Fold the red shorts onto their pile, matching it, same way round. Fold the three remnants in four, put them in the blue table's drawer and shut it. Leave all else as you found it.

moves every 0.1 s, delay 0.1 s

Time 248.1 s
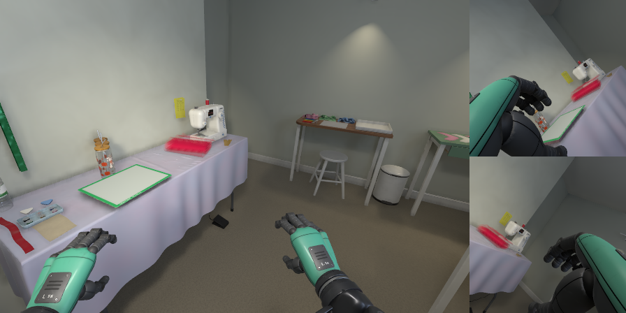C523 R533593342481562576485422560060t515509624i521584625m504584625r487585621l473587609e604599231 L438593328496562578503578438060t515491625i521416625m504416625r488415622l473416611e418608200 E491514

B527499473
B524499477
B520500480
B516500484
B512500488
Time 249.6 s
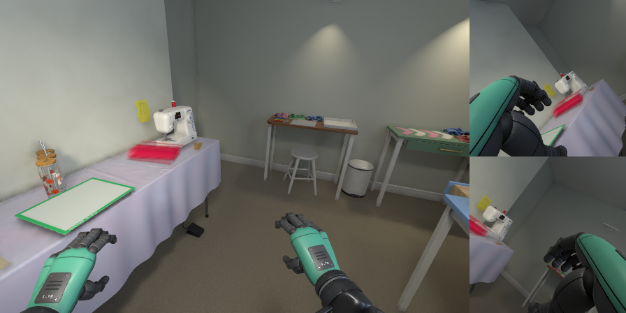C523 R533593342481562576485422560060t515509624i521584625m504584625r487585621l473587609e604599230 L438593328496562578503578438060t515491625i521416625m504416625r488415622l473416611e418608197 E491514

B511499495
B514499493
B518499491
B521498489
B524498488
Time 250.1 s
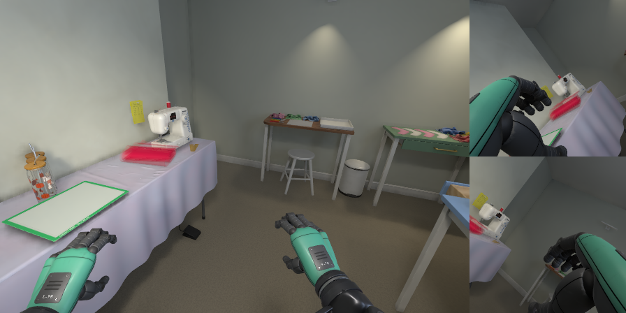C523 R532593342481562576485422560060t515509624i521584625m504584625r487585621l473587609e603599231 L438593328496562578503578438060t515491625i521416625m504416625r488415622l473416611e418608198 E491514

B528498486
B531498485
B534497483
B537497482
B539497481
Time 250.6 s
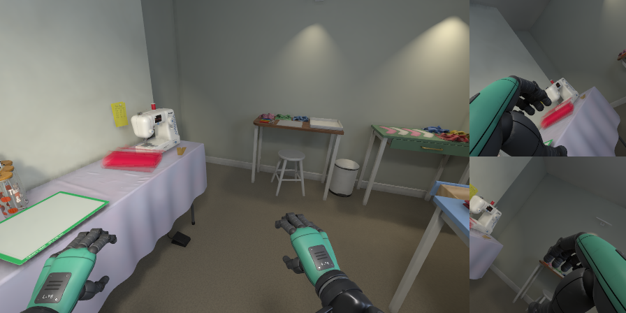C523 R533593342481562576485422560060t515509624i521584625m504584625r487585621l473587609e604599231 L438593328496562578503578438060t515491625i521416625m504416625r488415622l473416611e418608198 E491514

B541496480
B543496479
B544496478
B546496477
B547496477
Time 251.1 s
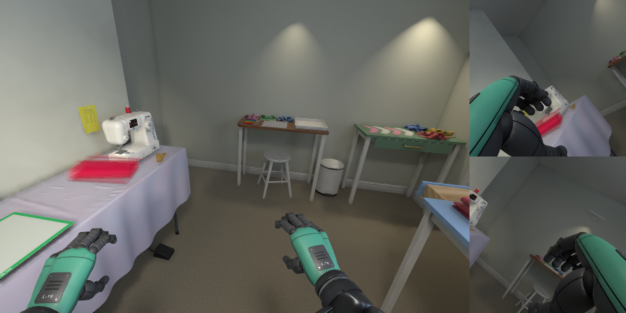C523 R533593342481562576485422560060t515509624i521584625m504584625r487585621l473587609e604599231 L438593328496562578503578438060t515491625i521416625m504416625r488415622l473416611e418608197 E491514

B548496477
B548496476
B548496476
B547496476
B547496477
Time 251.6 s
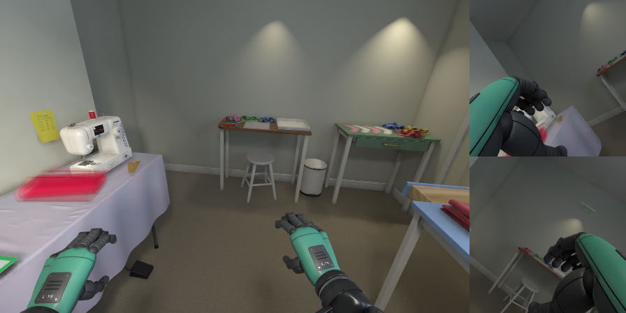C523 R533593342481562576485422560060t515509624i521584625m504584625r487585621l473587609e604599230 L438593328496562578503578438060t515491625i521416625m504416625r488415622l473416611e418608197 E491514

B546496477
B545496478
B544497478
B543497479
B540497480
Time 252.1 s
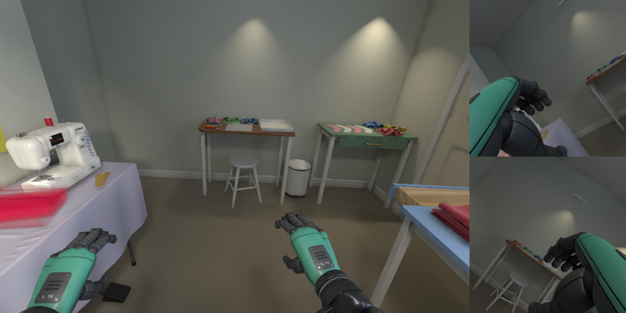C523 R533593342481562576485422560060t515509624i521584625m504584625r487585621l473587609e604599232 L438593328496562578503578438060t515491625i521416625m504416625r488415622l473416611e418608200 E491514

B538497482
B535497483
B533497484
B530497485
B527498487
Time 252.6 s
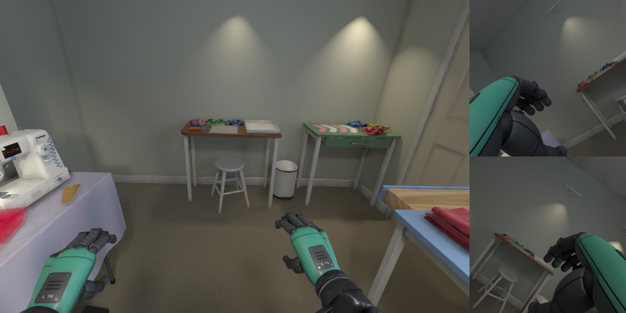C523 R533593342481562576485422560060t515509624i521584625m504584625r487585621l473587609e604599230 L438593328496562578503578438060t515491625i521416625m504416625r488415622l473416611e418608197 E491514

B523499488
B520499490
B516499492
B513499494
B509499496
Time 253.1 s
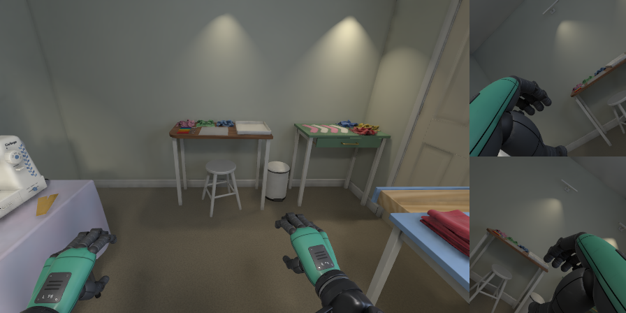C523 R533593342481562576485422560060t515509624i521584625m504584625r487585621l473587609e604599231 L438593328496562578503578438060t515491625i521416625m504416625r488415622l473416611e418608198 E491514

B505499498
hold
B501500499
B503500499
B505500500
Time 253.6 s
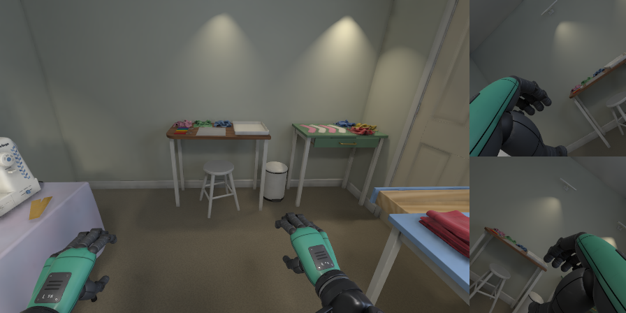C523 R532593342481562576485422560060t515509624i521584625m504584625r487585621l473587609e604599231 L438593328496562578503578438060t515491625i521416625m504416625r488415622l473416611e418608198 E491514

B507499500
B509499499
B511498499
B512498499
B514498499
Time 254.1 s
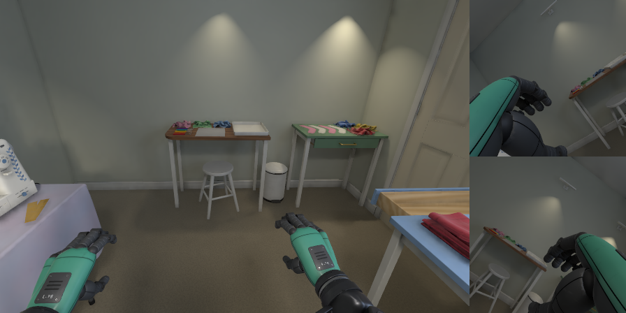C523 R533593342481562576485422560060t515509624i521584625m504584625r487585621l473587609e604599231 L438593328496562578503578438060t515491625i521416625m504416625r488415622l473416611e418608198 E491514

B516499499
B518498498
B519498498
B521497498
B523497498
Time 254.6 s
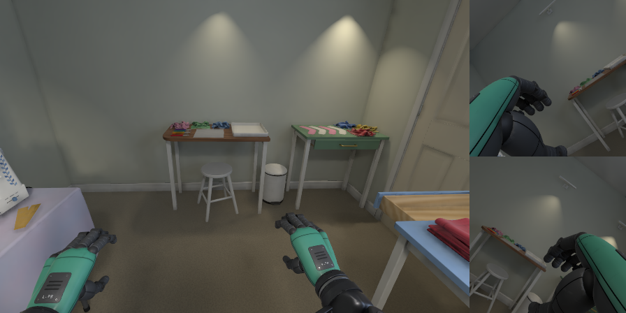C523 R533593342481562576485422560060t515509624i521584625m504584625r487585621l473587609e604599231 L438593328496562578503578438060t515491625i521416625m504416625r488415622l473416611e418608197 E491514

B525497498
B526497498
B527496498
B529496498
B531496497
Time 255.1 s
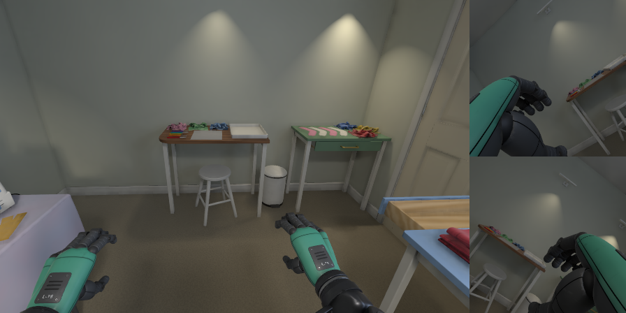C523 R533593342481562576485422560060t515509624i521584625m504584625r487585621l473587609e604599231 L438593328496562578503578438060t515491625i521416625m504416625r488415622l473416611e418608197 E491514

B532496497
B533496497
B535496497
B536496497
B537495497
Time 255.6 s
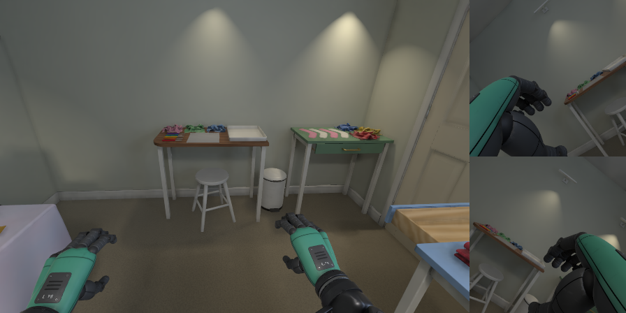C523 R533593342481562576485422560060t515509624i521584625m504584625r487585621l473587609e604599232 L438593328496562578503578438060t515491625i521416625m504416625r488415622l473416611e418608200 E491514

B539495497
B540495497
B541495496
B542495496
B543495496
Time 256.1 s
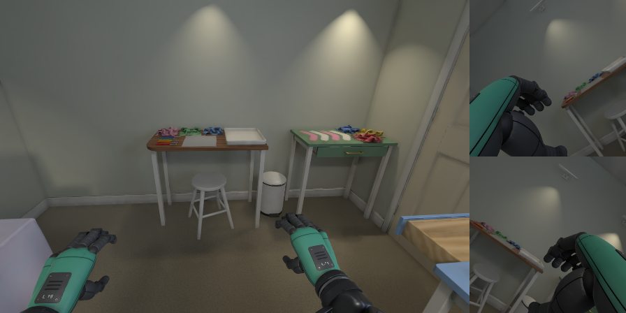C523 R533593342481562576485422560060t515509624i521584625m504584625r487585621l473587609e604599231 L438593328496562578503578438060t515491625i521416625m504416625r488415622l473416611e418608197 E491514

B543494497
B544494496
B546494496
B547494496
B547494496
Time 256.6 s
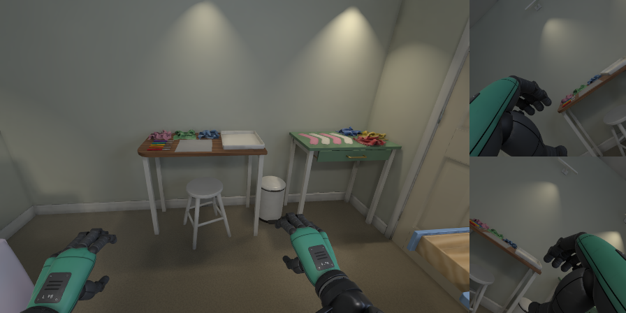C523 R532593342481562576485422560060t515509624i521584625m504584625r487585621l473587609e603599231 L438593328496562578503578438060t515491625i521416625m504416625r488415622l473416611e418608198 E491514

B547494496
B548494496
B549494496
B549494496
B549494496
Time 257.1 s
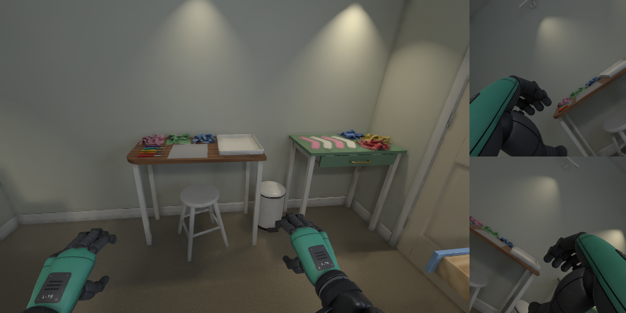C523 R532593342481562576485422560060t515509624i521584625m504584625r487585621l473587609e604599231 L438593328496562578503578438060t515491625i521416625m504416625r488415622l473416611e418608198 E491514

B550494496
B550494496
B550493495
B550493495
B550494496
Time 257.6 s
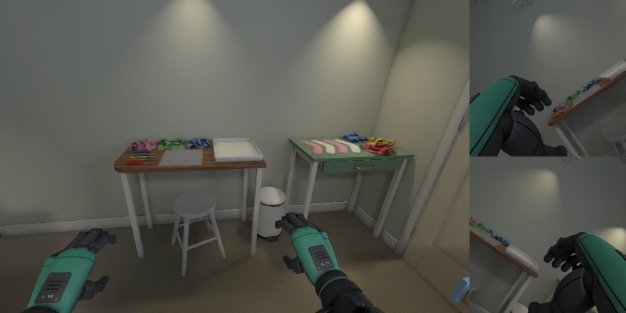C523 R533593342481562576485422560060t515509624i521584625m504584625r487585621l473587609e604599231 L438593328496562578503578438060t515491625i521416625m504416625r488415622l473416611e418608197 E491514

B550494496
B550494496
B550494496
B550494496
B549493495
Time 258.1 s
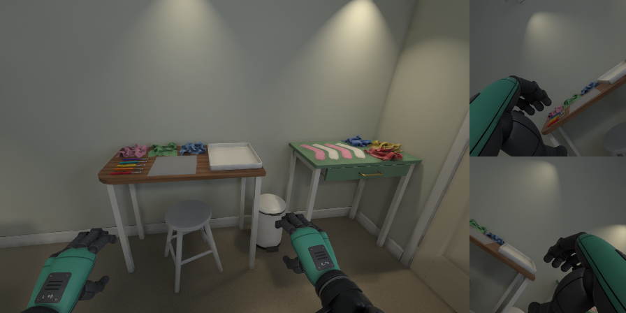C523 R533593342481562576485422560060t515509624i521584625m504584625r487585621l473587609e604599231 L438593328496562578503578438060t515491625i521416625m504416625r488415622l473416611e418608197 E491514

B549493496
B548494496
B548494496
B547494496
B547494496
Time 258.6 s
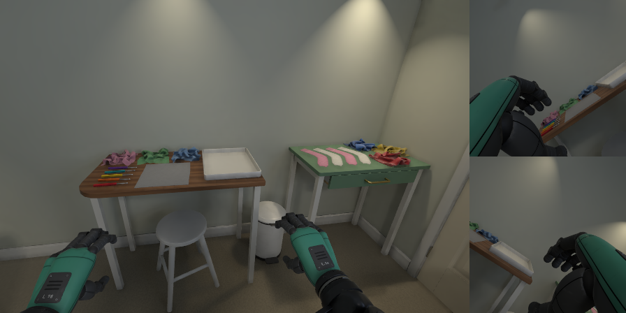C523 R533593342481562576485422560060t515509624i521584625m504584625r487585621l473587609e604599231 L438593328496562578503578438060t515491625i521416625m504416625r488415622l473416611e418608197 E491514

B546494496
B545494496
B544495496
B543495496
B542495497
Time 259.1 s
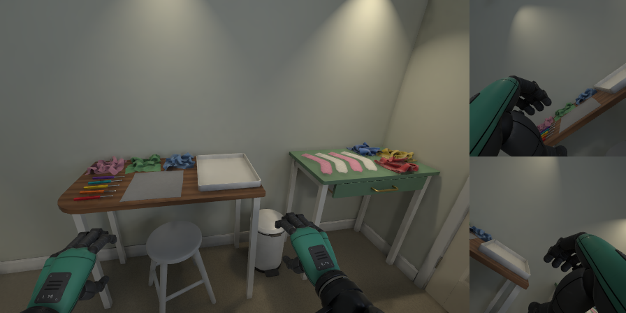C523 R532593342481562576485422560060t515509624i521584625m504584625r487585621l473587609e603599230 L438593328496562578503578438060t515491625i521416625m504416625r488415622l473416611e418608197 E491514

B541495497
B541495496
B540495496
B538495497
B536495497
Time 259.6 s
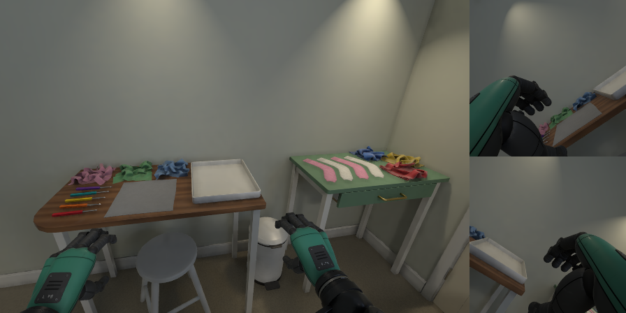C523 R533593342481562576485422560060t515509624i521584625m504584625r487585621l473587609e604599230 L438593328496562578503578438060t515491625i521416625m504416625r488415622l473416611e418608197 E491514

B535495497
B534496497
B533496497
B532496497
B530496498
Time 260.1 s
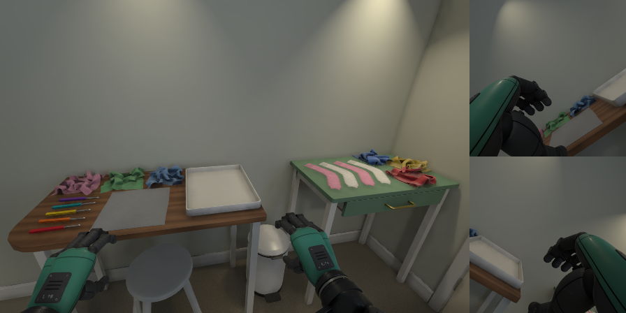C523 R533593342481562576485422560060t515509624i521584625m504584625r487585621l473587609e604599230 L438593328496562578503578438060t515491625i521416625m504416625r488415622l473416611e418608197 E491514

B528497498
B526497498
B525497498
B524497498
B522497498
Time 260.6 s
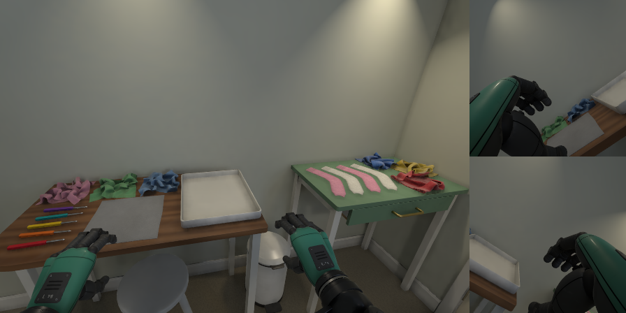C523 R533593342481562576485422560060t515509624i521584625m504584625r487585621l473587609e604599231 L438593328496562578503578438060t515491625i521416625m504416625r488415622l473416611e418608197 E491514

B520497498
B518498498
B517498499
B515498499
B513498499
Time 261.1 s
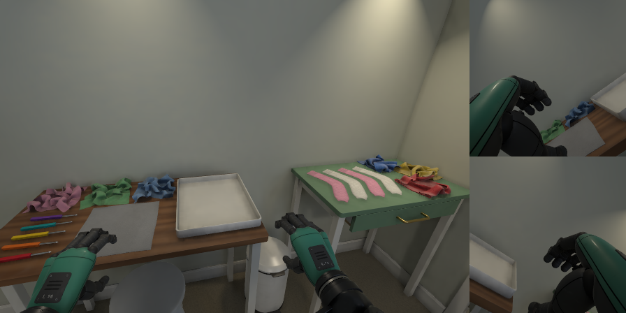C523 R533593342481562576485422560060t515509624i521584625m504584625r487585621l473587609e604599231 L438593328496562578503578438060t515491625i521416625m504416625r488415622l473416611e418608198 E491514

B512499499
B510499499
B508499499
B506499499
B504500500
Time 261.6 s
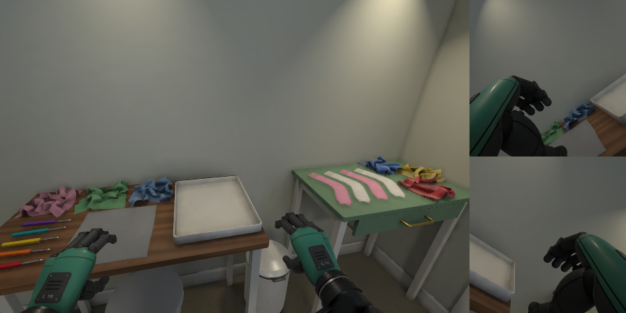C523 R533593342481562576485422560060t515509624i521584625m504584625r487585621l473587609e604599230 L438593328496562578503578438060t515491625i521416625m504416625r488415622l473416611e418608197 E491514

hold
hold
hold
hold
hold
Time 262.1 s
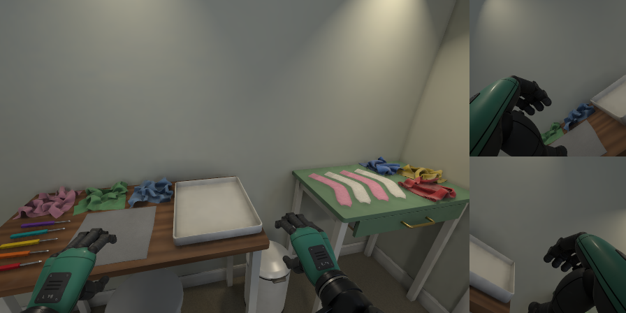C523 R533593342481562576485422560060t515509624i521584625m504584625r487585621l473587609e604599231 L438593328496562578503578438060t515491625i521416625m504416625r488415622l473416611e418608198 E491514

hold
hold
E499500
E484501
E455503
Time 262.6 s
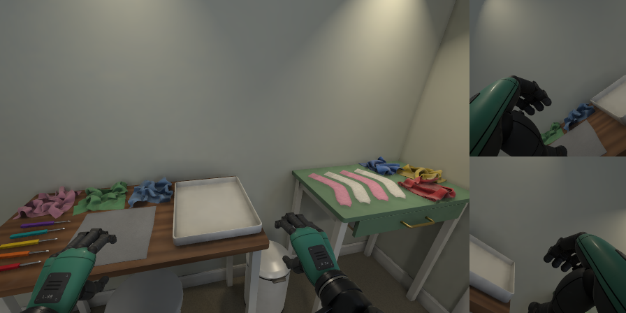C523 R532593342480562576485422560060t515509624i521584625m504584625r487585621l473587609e604599231 L438593328496562578503578438060t515491625i521416625m504416625r488415622l473416611e418608197 E491514

E421506
E396508
E388509
E399508
E429506
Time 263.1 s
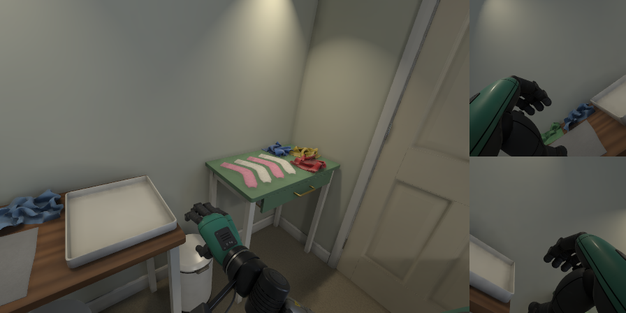C524 R479593344449562560460422547060t515509624i521584625m504584625r487585621l473587609e591599275 L400593290462562568530578445060t515491625i521416625m504416625r488415622l473416611e440608164 E465516

hold
hold
hold
hold
hold
hold
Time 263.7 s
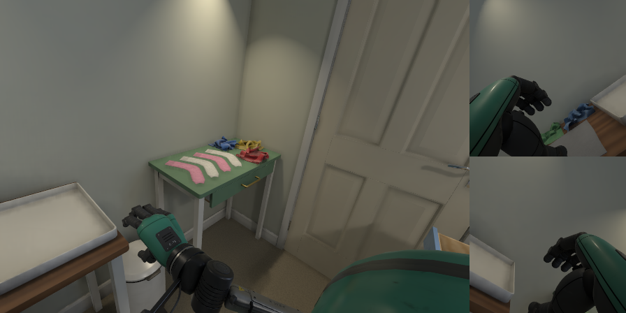C523 R457593338439562549452422539060t515509624i521584625m504584625r487585621l473587609e581599291 L390593270450562560540578452060t515491625i521416625m504416625r488415622l473416611e452608153 E454517

hold
E509501
E531504
E564509
E597514
E623518
E638520
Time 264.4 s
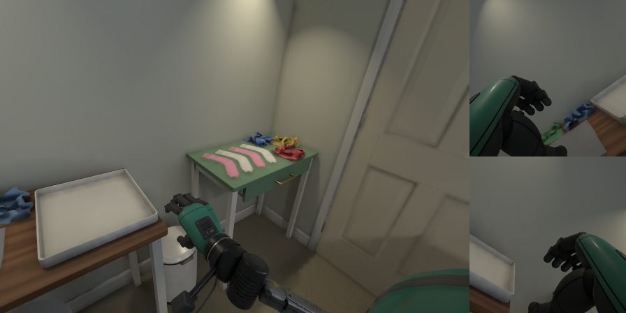C526 R482592345451562561461422549060t515509624i521584625m504584625r487585621l473587609e593598272 L402592293464562570528578445060t515491625i521416625m504416625r488415622l473416611e437606166 E467519

E639520
E627518
E603514
E568510
hold
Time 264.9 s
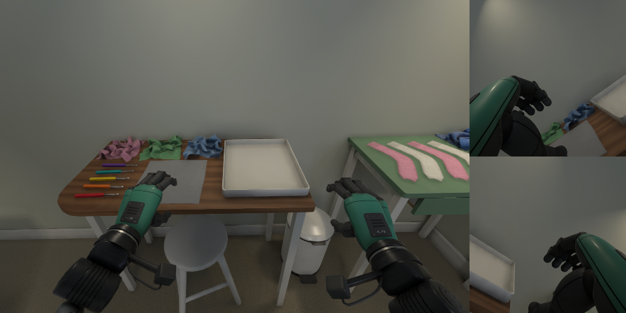C533 R562589330502562578501422562060t515509624i521584625m504584625r487585621l473587609e601595204 L468589342517562576486578439060t515491625i521416625m504416625r488415622l473416611e414604222 E507525

hold
hold
hold
hold
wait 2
B502500500
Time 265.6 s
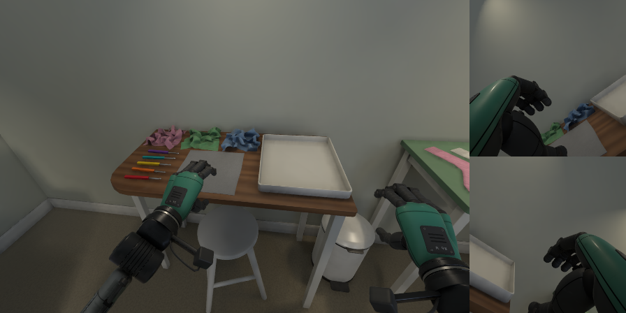C534 R575589322511562578509422561060t515509624i521584625m504584625r487585621l473587609e597595192 L482589345526562574479578441060t515491625i521416625m504416625r488415622l473416611e414604233 E514526

B507498499
B514496497
B521495496
B528494495
B533492494
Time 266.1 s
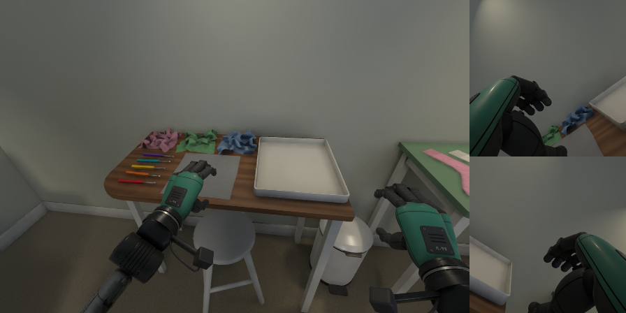C534 R575589322511562578509421561060t515509624i521584625m504584625r487585621l473587609e597595191 L482589346526562574479578441060t515491625i521416625m504416625r488415622l473416611e413604232 E514526

B537490493
B540490492
B542490492
B543489492
B543489492
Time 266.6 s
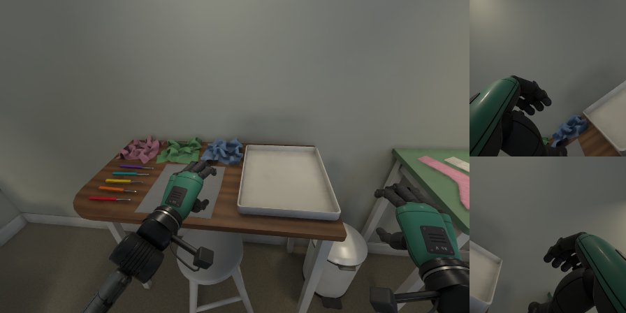C534 R575589322511562578509422561060t515509624i521584625m504584625r487585621l473587609e596595190 L482589345526562574479578441060t515491625i521416625m504416625r488415622l473416611e412604230 E514526

B541490492
B538491493
B535491494
B530492495
B524494495
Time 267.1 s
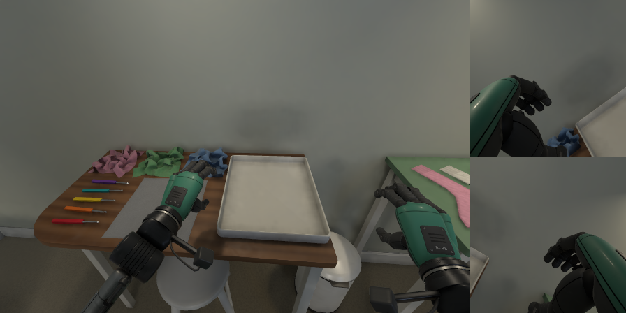C534 R575589322511562578509422561060t515509624i521584625m504584625r487585621l473587609e597595190 L482589345526562574479578441060t515491625i521416625m504416625r488415622l473416611e413603231 E514526

B518496496
B511498498
hold
hold
hold
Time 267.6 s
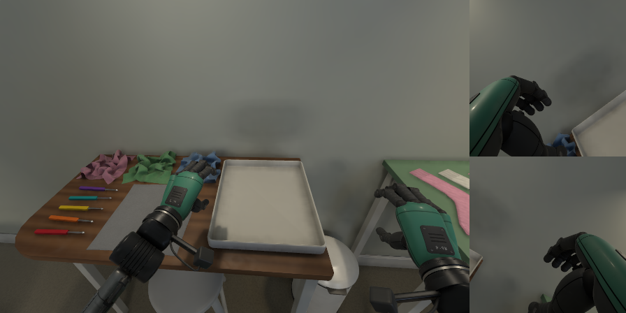C534 R575589322511562577509422562060t515509624i521584625m504584625r487585621l473587609e597595192 L482589345526562573479578441060t515491625i521416625m504416625r488415622l473416611e414603232 E514526

hold
hold
hold
hold
hold
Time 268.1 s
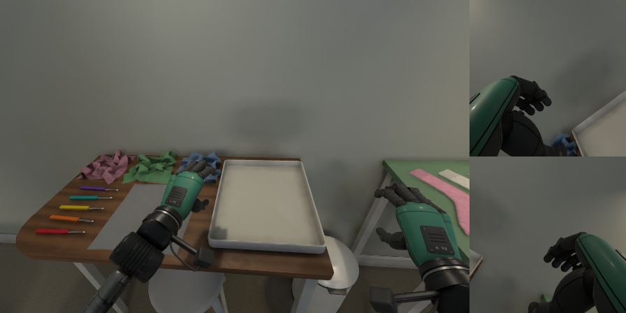C534 R575589322511562578509422561060t515509624i521584625m504584625r487585621l473587609e597595192 L482589345526562574479578441060t515491625i521416625m504416625r488415622l473416611e414603232 E514526

L489501516496497501500
L478504532491494502500
L474505539489494502500
L474505539489494502500
L474503538489493502500
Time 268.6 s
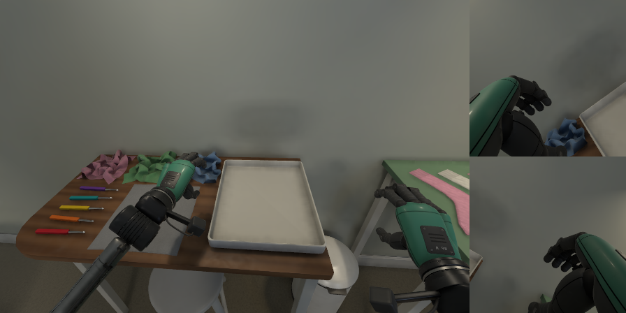C534 R575589322511562578509422561060t515509624i521584625m504584625r487585621l473587609e597595192 L473591358520572567482569430060t515491625i521416625m504416625r488415622l473416611e410601244 E514526

L474503537489493502500
L474504538490493502500
L474505538490493502500
L475505538489493502500
L475504538489494502500
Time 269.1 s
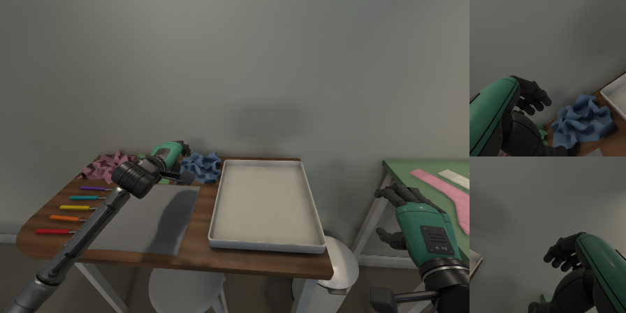C534 R575589322511562578509422561060t515509624i521584625m504584625r487585621l473587609e597595192 L459595379509585552489553416060t515491625i521416625m504416625r488415622l473416611e408595263 E514526

L474504538490494502500
L476506536491494502500
L486514530494496501500
L496521524
L502525521
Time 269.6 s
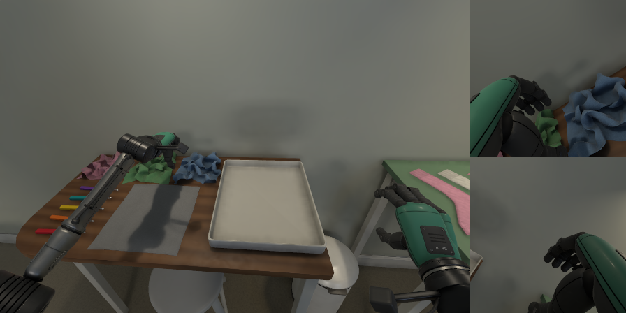C534 R575589322511562578509422561060t515509624i521584625m504584625r487585621l473587609e597595192 L448600397502592538496538408060t515491625i521416625m504416625r488415622l473416611e413587280 E514526

L503524520
L503516512
hold
hold
hold
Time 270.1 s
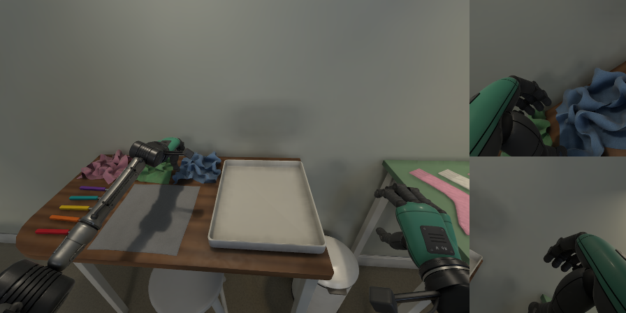C534 R575589322511562578509422561060t515509624i521584625m504584625r487585621l473587609e597595192 L448608404502592539496539408060t515491625i521416625m504416625r488415622l473416611e419587284 E514526

L504507503
L507513505
L505514504
L502511501
L500509500
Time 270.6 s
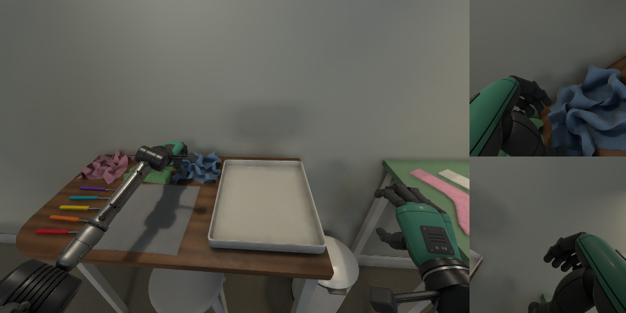C534 R575589322511562578509422561060t515509624i521584625m504584625r487585621l473587609e597595192 L450613405502592539496539408060t515491625i521416625m504416625r488415622l473416611e421588284 E514526

L500509499
L500509500
L500508500
hold
hold
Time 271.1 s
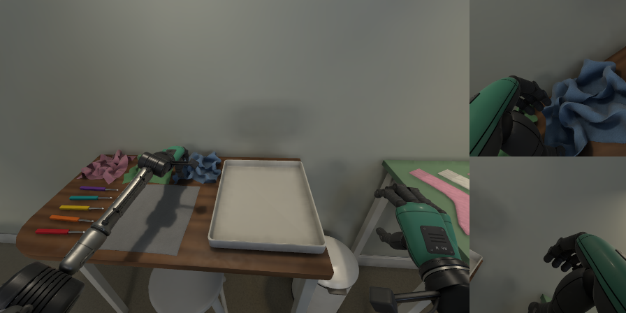C534 R575589322511562578509422561060t515509624i521584625m504584625r487585621l473587609e597595192 L450618405502592539496539408060t515491625i521416625m504416625r488415622l473416611e422589284 E514526

hold
hold
L500490498
L500479495
L499474494
L500476492501500500500
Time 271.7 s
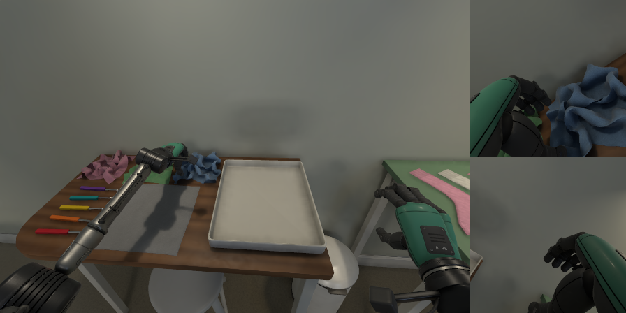C534 R575589322511562578509422561060t515509624i521584625m504584625r487585621l473587609e597595192 L450612404502592539496539408060t515491625i521416625m504416625r488415622l473416611e421589283 E514526

L509479481504502499500e486503487
L517484468507505499500
L520486461509506499500
L520486461509505498500
L521486461509506498500
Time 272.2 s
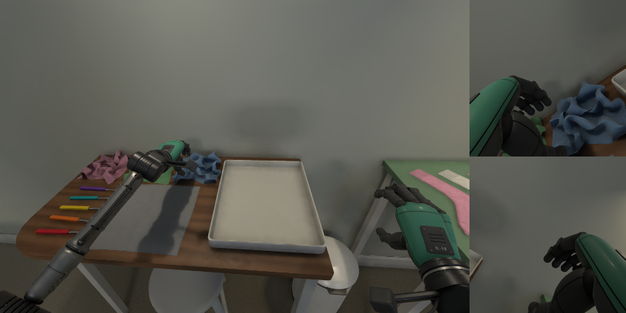C534 R575589322511562578509422561060t515509624i521584625m504584625r487585621l473587609e597595192 L457602390506587549491549413060t515491625i521416625m504416625r488415622l473416611e414592274 E514526

L521487461509506498500
L521487461509506498500
L521487461509506498500
L521486462509506498500
L521487462509506498500
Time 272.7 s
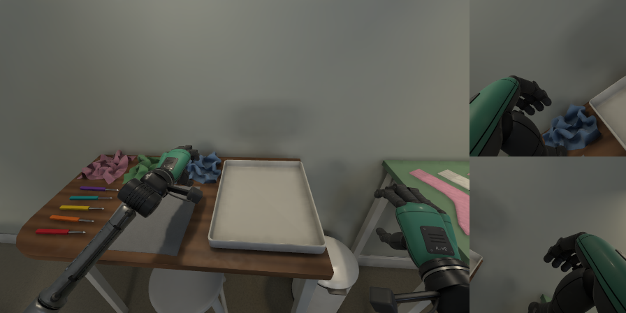C534 R575589322511562578509422561060t515509624i521584625m504584625r487585621l473587609e597595192 L469594369515577562484564424060t515491625i521416625m504416625r488415622l473416611e410598257 E514526

L521487462509506498500
L521487461509505498500
L521487461509505498500
L520488465509506499500
L512492479
